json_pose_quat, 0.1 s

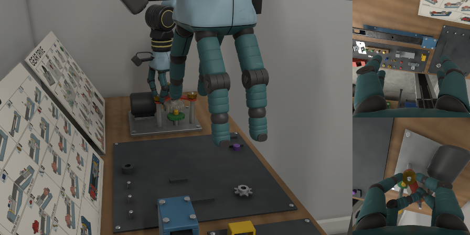R 376 -446 955, 0 -1 -100, 20 -98 1, 20, tips 18 -22 131, 19 15 130, -19 20 132, -19 12 116. L 490 161 1156, 0 0 -100, 0 -100 0, 112, tips 19 66 131, 19 -66 131, -19 -66 131, -19 66 131. Base. Camera 627 473 1286, -28 -88 -39, -95 31 -2
{"right": {"position": [0.376, -0.446, 0.955], "rotation": [0.003, 0.995, 0.101, 0.000], "gripper": 0.020, "thumb": [0.018, -0.022, 0.131], "index": [0.019, 0.015, 0.130], "middle": [-0.019, 0.020, 0.132], "ring": [-0.019, 0.012, 0.116]}, "left": {"position": [0.490, 0.161, 1.156], "rotation": [0.001, -1.000, 0.000, 0.001], "gripper": 0.112, "thumb": [0.019, 0.066, 0.131], "index": [0.019, -0.066, 0.131], "middle": [-0.019, -0.066, 0.131], "ring": [-0.019, 0.066, 0.131]}, "base": [0.000, 0.000, 0.000]}

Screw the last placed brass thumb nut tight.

{"right": {"position": [0.373, -0.442, 0.955], "rotation": [-0.002, 0.997, 0.079, -0.003], "gripper": 0.005, "thumb": [0.019, 0.013, 0.112], "index": [0.018, -0.021, 0.107], "middle": [-0.019, -0.025, 0.099], "ring": [-0.019, 0.018, 0.112]}, "left": {"position": [0.489, 0.163, 1.156], "rotation": [0.000, -1.000, 0.000, 0.002]}}
